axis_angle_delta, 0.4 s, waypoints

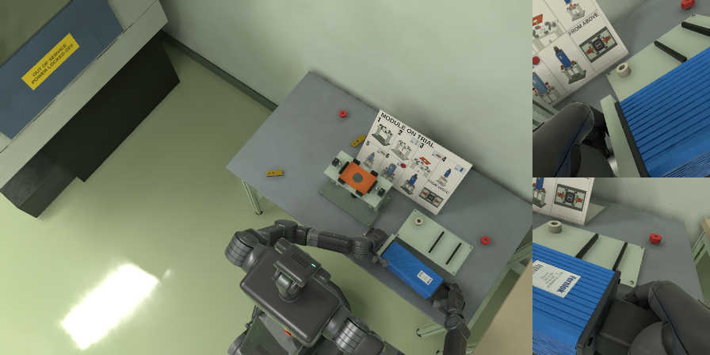R 394 -415 25, 2 43 -90, 100 -5 0, 76, tips 15 1 125, 21 92 125, 4 93 125, -12 93 122, -28 96 107. L 411 -119 42, 0 -13 -99, -100 5 0, 31, tips 15 -15 124, 15 -78 125, 6 -44 73, -10 -40 66, -21 -39 59. Base. Camera -125 -210 2026, 23 31 -92, 62 -77 -10

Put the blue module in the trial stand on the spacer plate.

right position: 0.0 0.0 0.0; gripper: 6.4; thumb: 0.0 0.5 0.0; index: 0.0 -0.7 0.0; middle: 0.0 -0.7 0.0; ring: 0.0 -0.7 0.0; little: 0.0 -0.6 0.2
left position: -0.1 0.0 -0.2; rotation: 0.25 0.95 -0.18 0.3; gripper: 2.2; thumb: 0.0 -0.6 0.0; index: 0.0 0.6 0.0; middle: 0.0 0.0 0.1; ring: 0.1 0.0 0.0; little: 0.0 0.0 0.0
base: 0.0 0.0 0.0
